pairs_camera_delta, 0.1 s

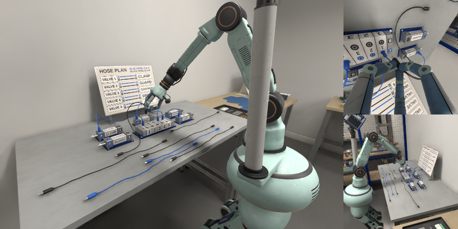R -142 -37 933, -64 75 18, -74 -54 -40, 6, tips 0 -19 146, 7 0 142, -7 1 142. Base. Camera 1321, 3 -93 -36

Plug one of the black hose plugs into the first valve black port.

position x=-1 y=+48 z=+19 rotation rx=-1.6 ry=+0.0 rz=+2.5 grip=-6 index index_x=-8 index_y=-1 index_z=-4 middle middle_x=+7 middle_y=-2 middle_z=-4 | base forward=+0 left=+0 turn_left=+0.0
